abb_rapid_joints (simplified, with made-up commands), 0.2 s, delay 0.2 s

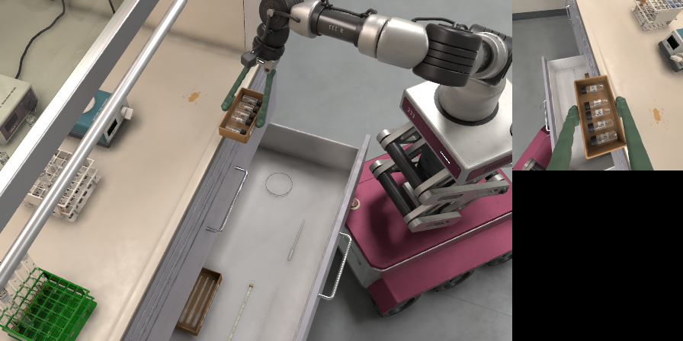R joints -34 50 -84 96 -102 -76 75, 638 -88 605, 43 16 -89, 63 -76 17, 71. Torso joints 65. Camera 953 710 1673, -22 -50 -84, -91 41 -1
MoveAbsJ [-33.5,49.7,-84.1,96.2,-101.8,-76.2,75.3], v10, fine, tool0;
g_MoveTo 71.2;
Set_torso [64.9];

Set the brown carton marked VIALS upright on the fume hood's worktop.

MoveAbsJ [-16.7,55.0,-76.9,76.6,-99.3,-79.2,82.2], v400, fine, tool0;
g_MoveTo 67.7;
